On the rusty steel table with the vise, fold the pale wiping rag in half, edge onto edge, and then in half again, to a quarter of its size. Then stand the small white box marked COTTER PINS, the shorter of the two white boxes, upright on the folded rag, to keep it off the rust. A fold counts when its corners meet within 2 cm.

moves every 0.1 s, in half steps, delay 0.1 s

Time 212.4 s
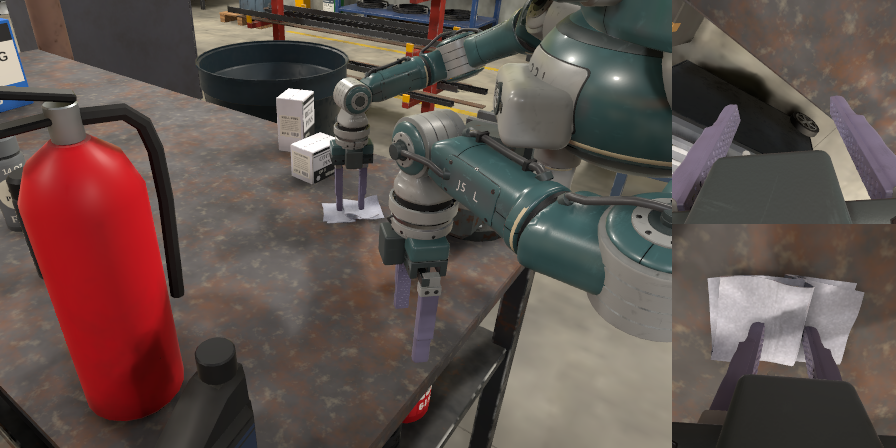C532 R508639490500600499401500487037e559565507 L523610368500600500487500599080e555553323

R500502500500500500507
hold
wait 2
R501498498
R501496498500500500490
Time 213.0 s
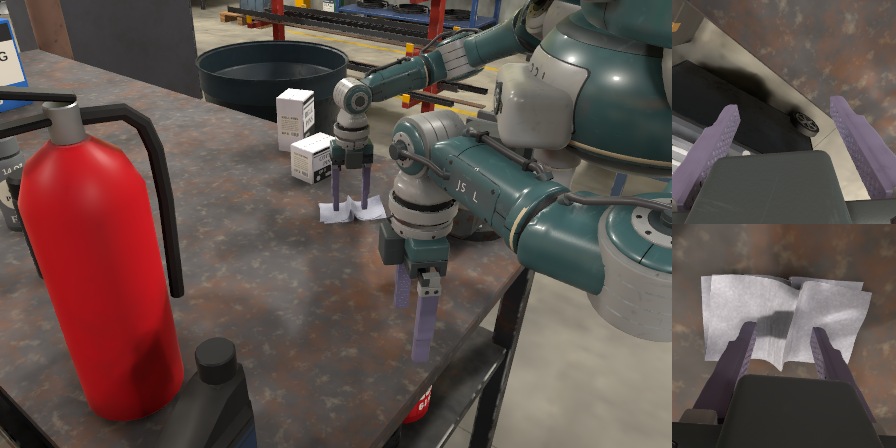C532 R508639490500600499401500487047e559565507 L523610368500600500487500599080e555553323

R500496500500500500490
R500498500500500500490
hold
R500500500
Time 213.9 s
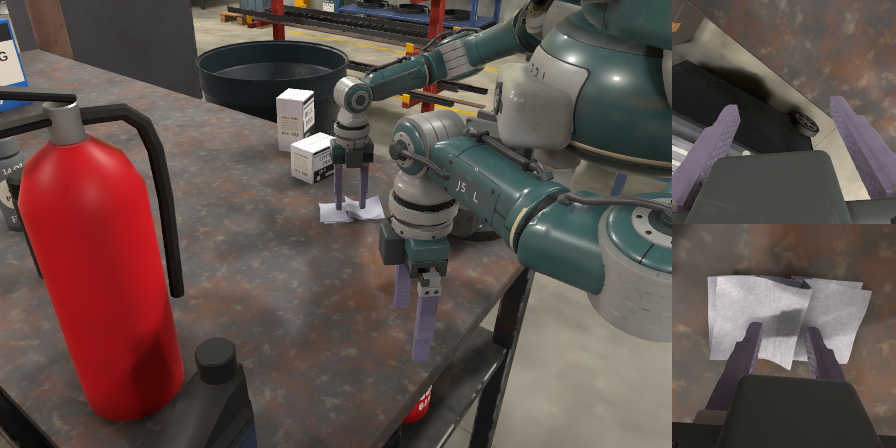C532 R508638490500600500401500487037e559565507 L523610368500600500487500599080e555553323

R500500500500500500490
R500500500500500500490
R500500500500500500493
hold
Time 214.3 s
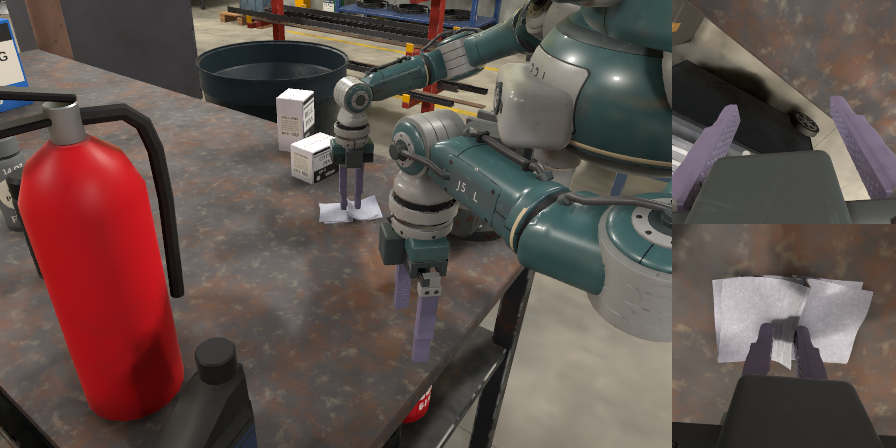C532 R508638490500600500401500487018e559565507 L523610368500600500487500599080e555553323

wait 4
R498504499
R498506499500500500494
hold
hold
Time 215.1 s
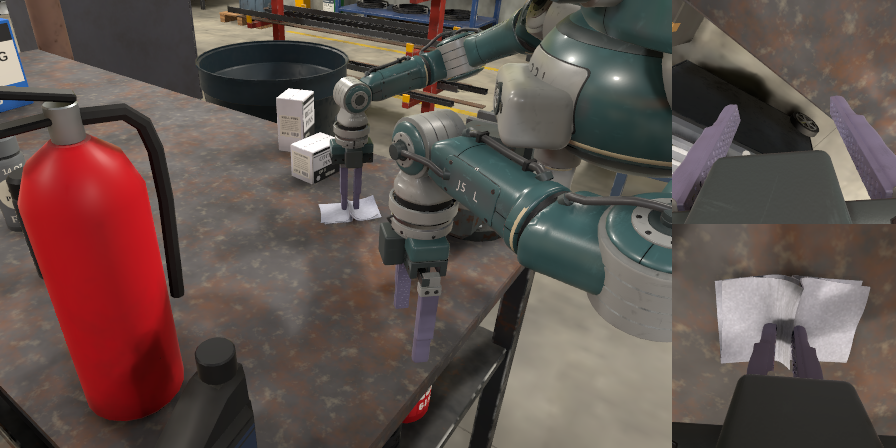C532 R508638490500600500401500487013e559565507 L523610368500600500487500599080e555553323

R498504499
hold
hold
hold
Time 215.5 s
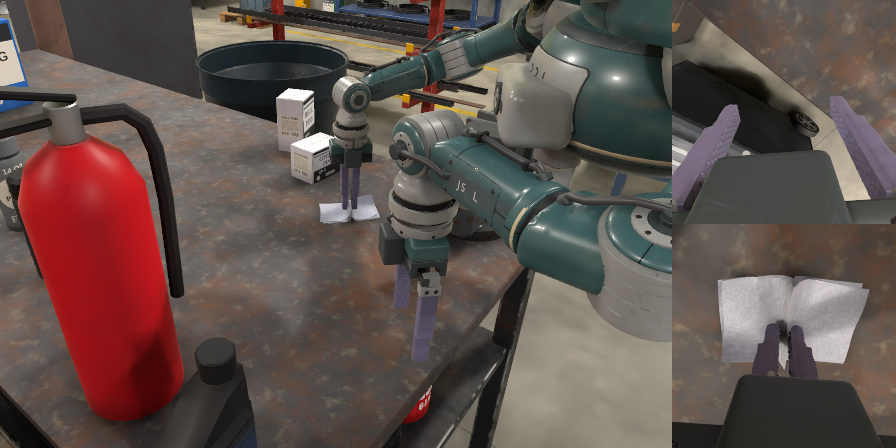C532 R507638490500600500401500487008e559565507 L523610368500600500487500599080e555553323

hold
R503506500500500500497
R503506500500500500504
hold
hold
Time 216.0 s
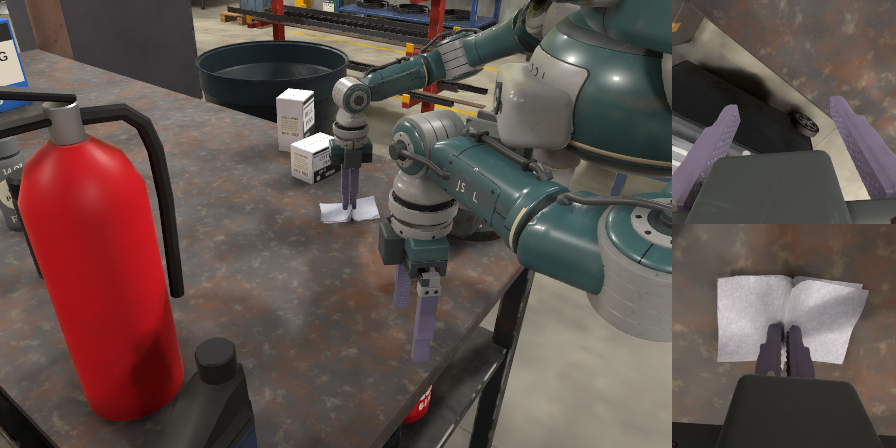C532 R507638490500600500401500487005e559565507 L523610368500600500487500599080e555553323

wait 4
R501500498
R500494500
R500480500
R499464502
R499452502
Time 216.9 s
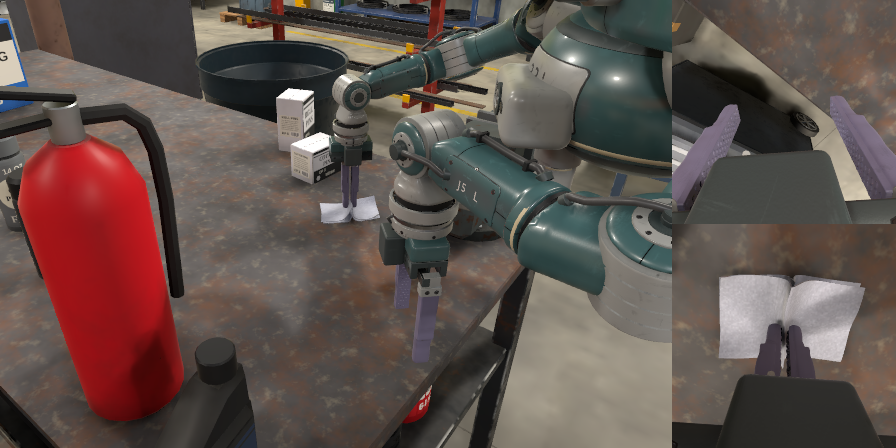C532 R507636490500600500401500487005e559564507 L523610368500600500487500599080e555553323

R500450500
R498448499500502500500
R494450498500508500500
R486460498500524500500
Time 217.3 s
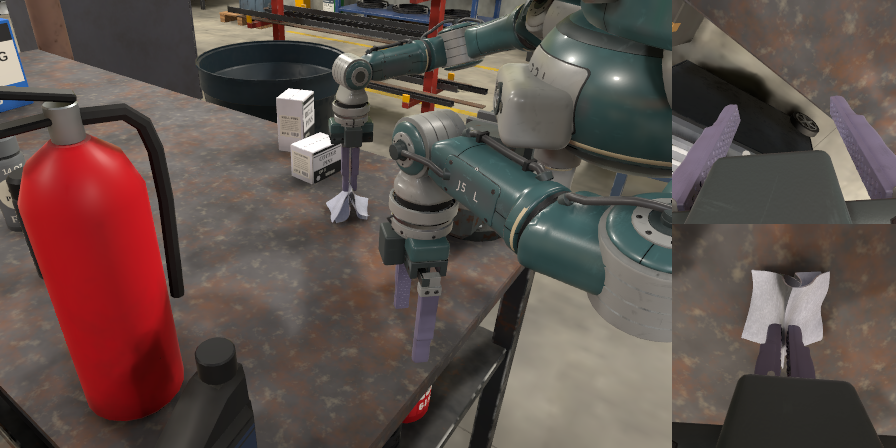C532 R507626490500600500401500488005e559561509 L523610368500600500487500599080e555553323

R475472495500542500500
R470484492500554500500
R467492493500560500500
R466498494500560500500
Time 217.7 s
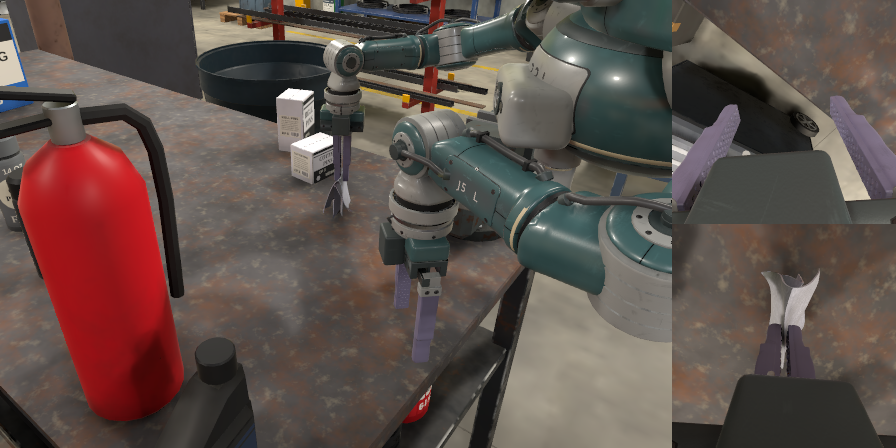C532 R503621489500600500401500516005e556560507 L523610368500600500487500599080e555553323

R466498494500560500500
R466498494502560501500
R467498493502562501500
R467498493500562500500
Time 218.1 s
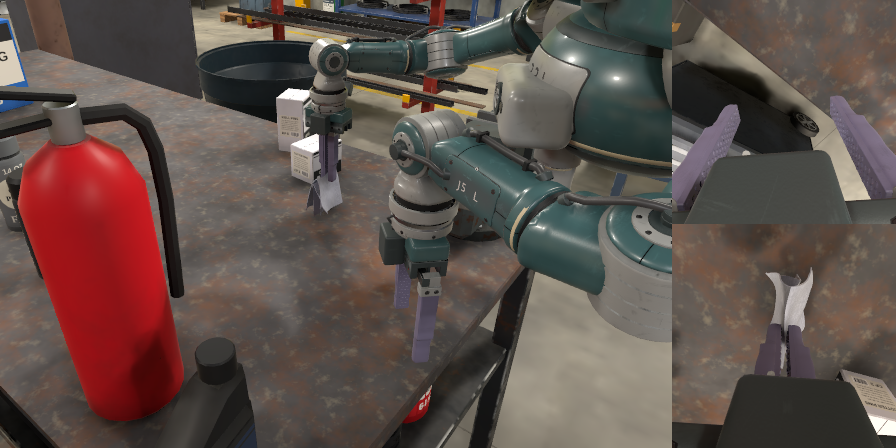C532 R496621488500600500415500553005e551563502 L523610368500600500487500599080e555553323

R464498493500562500500
R464498493500560500500
R467498493500558500500
R473498495502550501500
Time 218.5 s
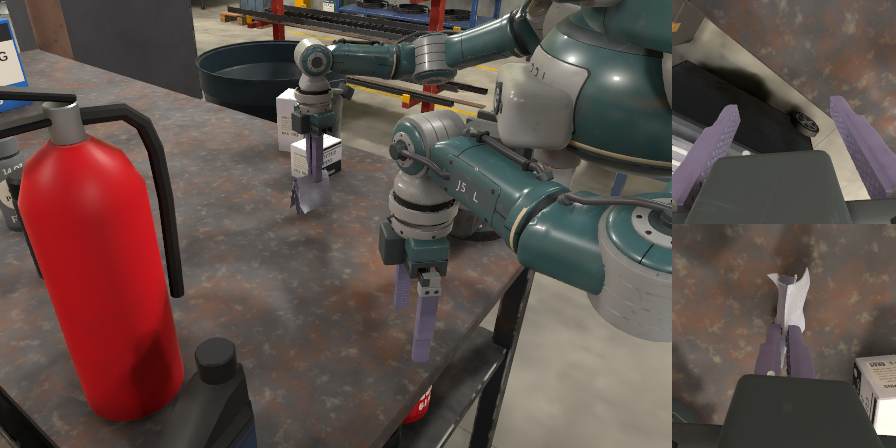C532 R489620487500600500444500583005e545563496 L523610368500600500487500599080e555553323

R480498496502538501500
R489498498500520500500
R496500499500508500500
hold
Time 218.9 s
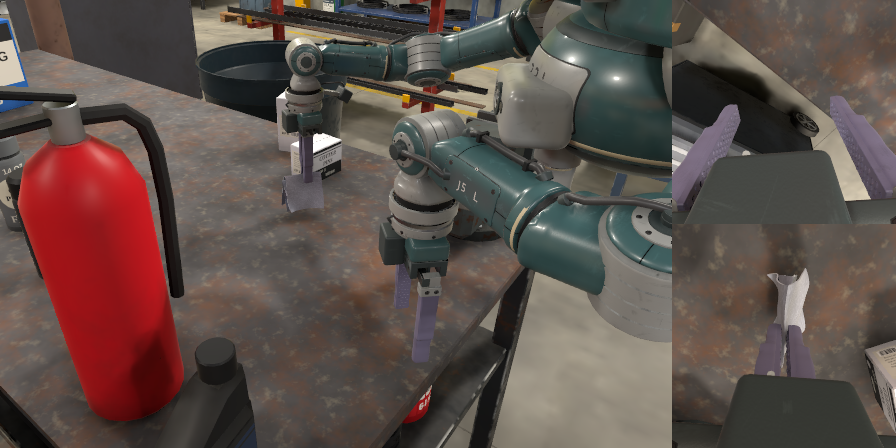C532 R486620486500600500463500593005e541563492 L523610368500600500487500599080e555553323

hold
hold
R501506498
R502514494
R506520484502500501500
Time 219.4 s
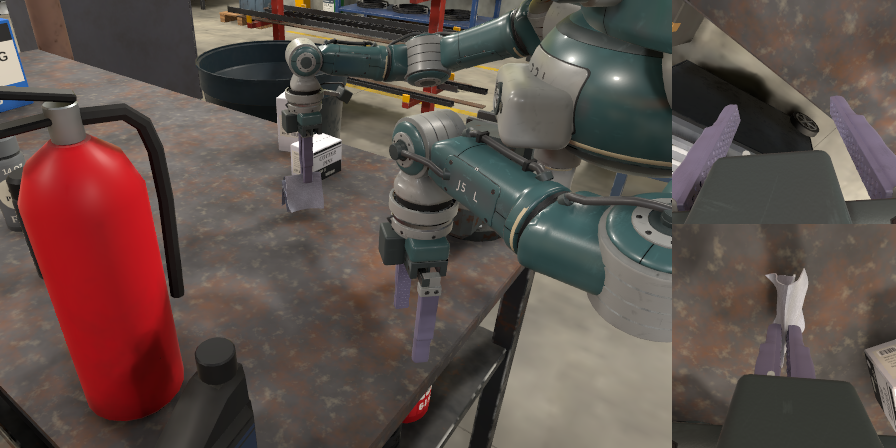C532 R486620486500600500464500593005e541563492 L523610368500600500487500599080e555553323

R511520472504500501500
R514518465506500502500
R515514461507500504500e509512502
R515512461510500503500
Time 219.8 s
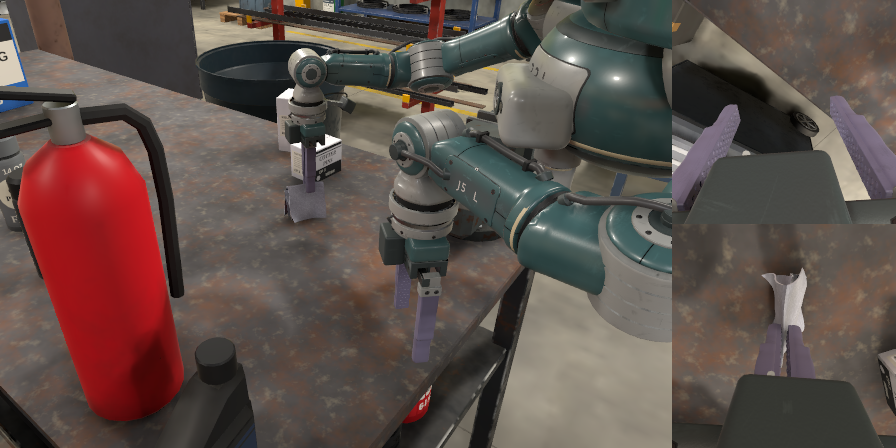C532 R488624481499600503464497593005e543566491 L523610368500600500487500599080e555553323

R516512463515500505500
R514512465519500506500
R513514466523500510500
R513514469529500512500
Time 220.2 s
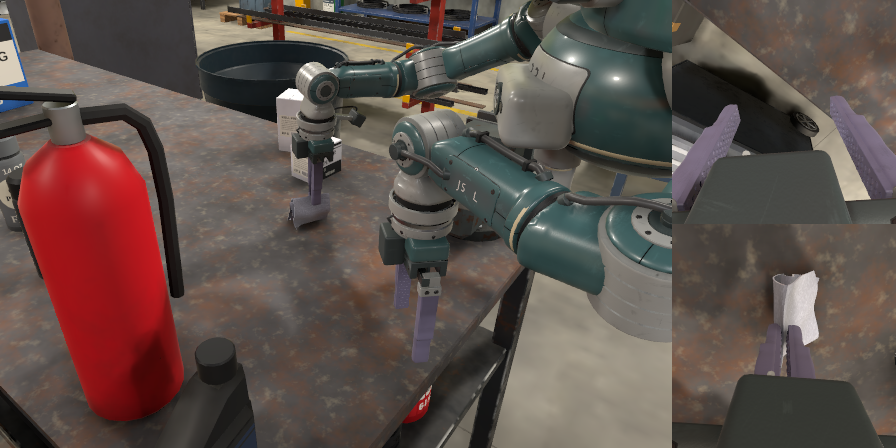C532 R490626474495599512464487592005e544568490 L523610368500600500487500599080e555553323

R512512471532500515500
R510508477529500512500
R507506482522500508500
hold
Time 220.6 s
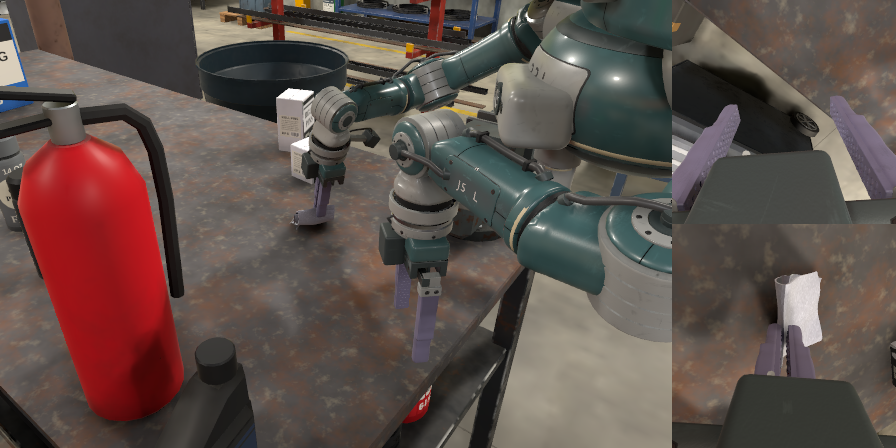C532 R493629469487594531466466588005e543572485 L523610368500600500487500599080e555553323

R501500496504500501500
hold
hold
hold
